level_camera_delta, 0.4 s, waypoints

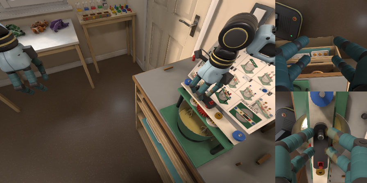R 233 363 301, 1 100 1, 91 -1 41, 18, tips 19 -17 131, 19 17 131, -19 16 131, -19 -18 131. L -322 306 289, 0 100 0, -34 0 94, 38, tips 19 27 131, 19 -27 131, -19 -27 131, -19 27 131. Base. Head 0 50. Camera 1430, 0 77 64, 100 0 0

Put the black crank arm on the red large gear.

R500500500500500500523t500489500i500513500m500513500r500489500 L500500500500500500499i500500500m500500500r500500500 B500500500
